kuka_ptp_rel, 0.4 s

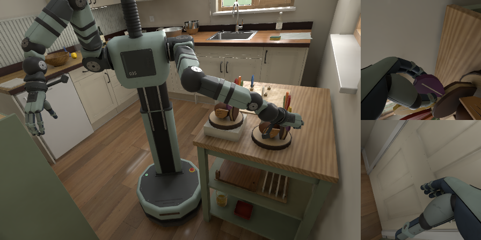R joints 156 -14 -41 128 -42 0 -11, 453 -295 355, 0 0 -100, 100 0 0, 81, tips 13 -10 103, 18 89 104, 3 90 105, -11 90 102. L joints 83 -2 -70 79 -18 -27 53, 370 620 166, -67 28 -69, -37 -93 -2, 32, tips 13 -17 105, 20 -61 106, 6 -62 105, -8 -34 55. Torso joints 812. Base. Camera 1051 194 699, -84 -3 -55, 3 99 -11

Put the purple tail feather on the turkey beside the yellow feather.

L: PTP_REL {A1 3.81, A2 -1.37, A3 -1.21, A4 -1.09, A5 -1.16, A6 -4.34, A7 -1.70}
